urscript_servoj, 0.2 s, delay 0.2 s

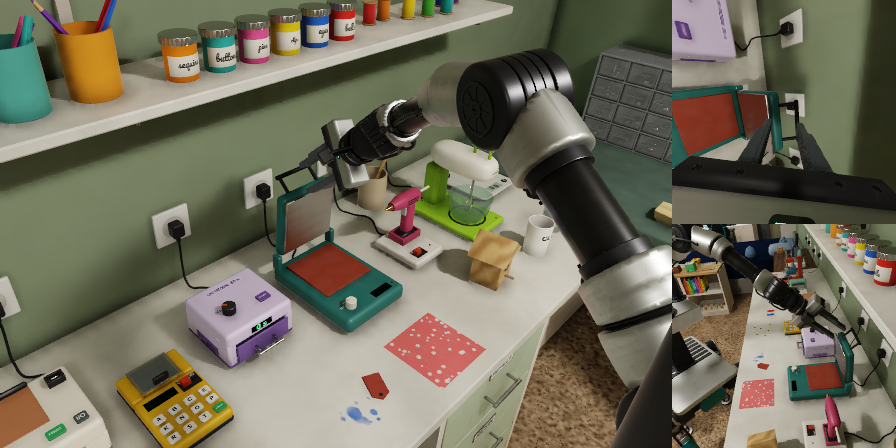R joints -27 54 -7 71 70 19 24, 742 379 274, 56 50 -66, 61 29 74, 45. Torso joints 266. Camera -276 331 843, 83 -1 -56, 1 -100 2
servoj([-0.4711, 0.9355, -0.1204, 1.2445, 1.2137, 0.3333, 0.4176])
rq_move(165)
set_torso([0.266])

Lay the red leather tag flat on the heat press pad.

servoj([-0.3340, 0.7845, 0.1302, 1.5870, 1.6247, 0.1054, 0.1309])
rq_move(128)
set_torso([0.265])
